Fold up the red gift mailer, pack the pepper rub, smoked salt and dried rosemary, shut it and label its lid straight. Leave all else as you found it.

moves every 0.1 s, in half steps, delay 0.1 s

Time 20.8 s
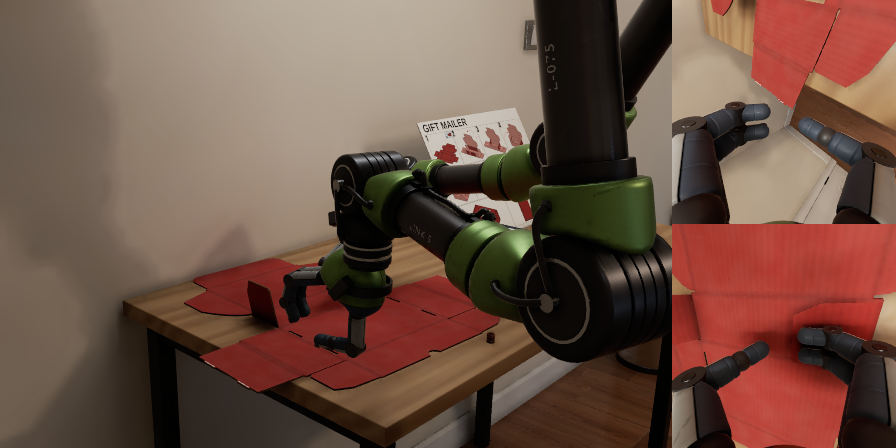C517 R500625567463593490561532572028t500477630i512521630m488521630e586553525 L488607482445574538561567458028t500523630i512478631m488478631e550559393

Rm500508507
L499500497500500500500
R499510491m500509507 L499496497
R499498491e500484500 L498484499e501482498
R499480491m500509507e500466500 L500466500e500466500
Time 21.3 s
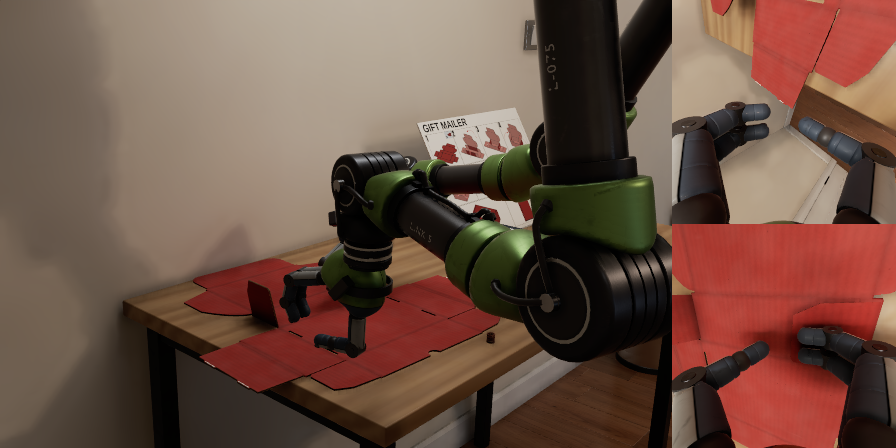C517 R500625567463593490561532572028t500477630i512521630m488521630e586553525 L488607482445574538561567458028t500523630i512478631m488478631e550559393

R499458491e501452498 L500446500e500452500
R500442494e503448497 L503436499e500446500
R501434496m500502500e503446497 L503436499e500444500
R501436496m500498498e500444500 L503438497e499444502
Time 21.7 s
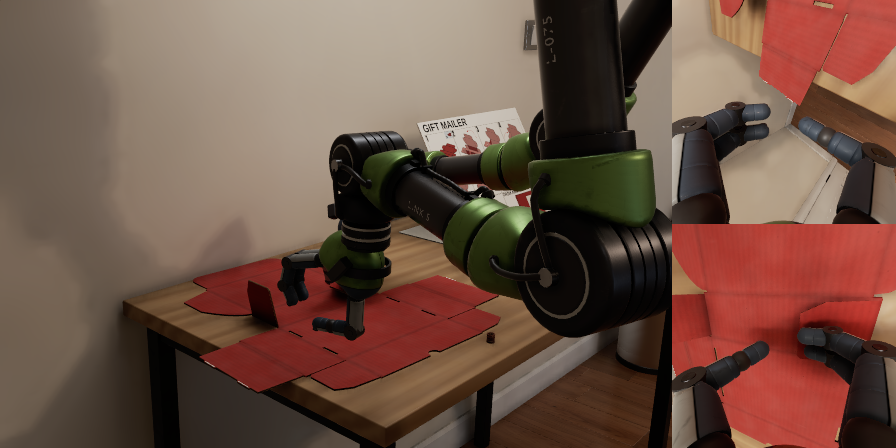C517 R499620566463592489561533572032t500477630i512521630m488529637e587547524 L487599482445575538562567458028t500523630i512478631m488478631e550553393

R501444498m500494495e497442501 L503446499e499444502
R501456498m500494495e494440506 L501458498e499444502
Rm500495496 L500476500
hold
